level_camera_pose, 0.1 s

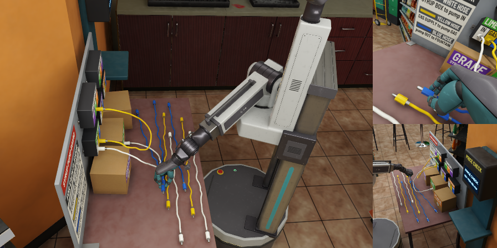R -32 1276 991, -2 96 -27, -100 -4 -7, 10, tips 16 35 121, 23 61 123, 7 59 123, -8 28 65, -17 31 57. Base. Camera 2095, 4 66 75, 100 -6 0
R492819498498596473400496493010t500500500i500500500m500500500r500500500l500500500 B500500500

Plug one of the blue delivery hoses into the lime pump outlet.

R496810494495597475400497509000t501518493i499491498m499489495r499501498
